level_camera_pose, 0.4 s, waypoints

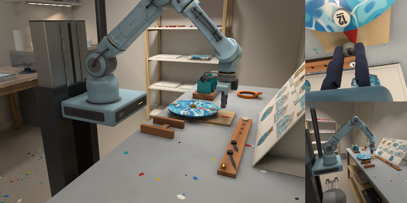R 271 303 916, 0 100 0, 43 0 90, 19. Base. Camera 364, 0 30 95, 100 1 0
R568576479500600500543500590019 B500500500

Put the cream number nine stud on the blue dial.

R555574500500600500543500590000
